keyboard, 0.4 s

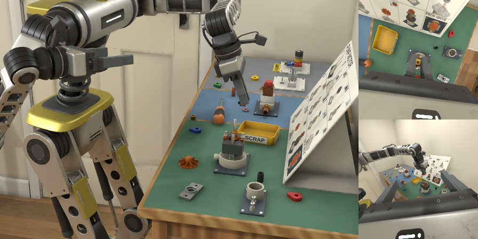R -138 405 1211, 83 7 55, 55 -14 -82, 110. L 173 570 1371, 35 94 -6, -19 0 -98, 13. Base. Camera 753, 0 42 91, 100 -1 0

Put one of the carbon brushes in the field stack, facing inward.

L> a2 f46 s18 e2 x13
